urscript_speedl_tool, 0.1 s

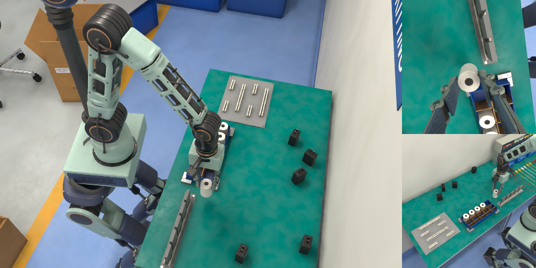R 13 1083 653, 0 100 -2, -96 1 26, 38. Base. Camera 2000, 0 79 62, 100 0 0

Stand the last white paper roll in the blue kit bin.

speedl(in_tool([-0.234, 0.037, -0.008, 0.00, 0.00, 0.00]), a=5)
rq_move(255)
set_base([0.000, 0.000, 0.00])
